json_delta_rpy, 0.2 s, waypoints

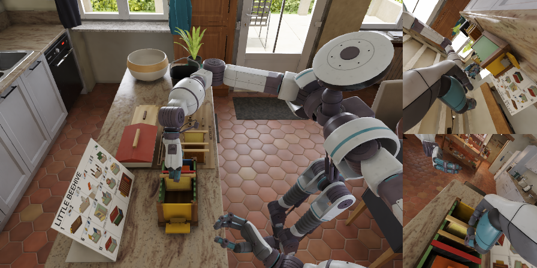R 701 66 1137, -1 -1 -100, 18 98 -1, 0, tips 24 43 133, 27 70 136, 9 55 79. L 575 342 1152, 96 -13 24, 15 99 -7, 26, tips 21 -35 153, 29 -81 154, 6 -81 155. Base. Camera 712 767 1986, -12 -74 -66, -99 14 2

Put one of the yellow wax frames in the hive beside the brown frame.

{"right": {"position": {"x": 0.2, "y": 0.1, "z": -22.3}, "rotation": {"roll": 0.1, "pitch": -0.1, "yaw": 0.0}, "thumb": {"thumb_x": 0.9, "thumb_y": 5.8, "thumb_z": -2.8}, "index": {"index_x": 0.9, "index_y": -5.5, "index_z": -2.9}, "middle": {"middle_x": 0.0, "middle_y": 0.0, "middle_z": -0.1}}, "left": {"position": {"x": 0.2, "y": 0.0, "z": 0.6}, "rotation": {"roll": 0.0, "pitch": -0.1, "yaw": 0.0}, "thumb": {"thumb_x": 0.0, "thumb_y": 0.8, "thumb_z": 0.7}, "index": {"index_x": 0.0, "index_y": 0.8, "index_z": -0.1}, "middle": {"middle_x": 0.0, "middle_y": 0.2, "middle_z": 0.0}}}
